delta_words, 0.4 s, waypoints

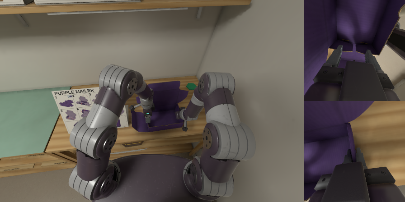R 196 725 444, -4 85 52, 99 -4 15, 16. L -30 679 404, 0 100 0, 13 0 -99, 73. Base. Head 0 52. Camera 763, 0 79 62, 100 0 0

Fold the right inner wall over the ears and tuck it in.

R down 10 away 1 tipright 1 close 3 L down 7 tipnear 1 open 1 B500500500
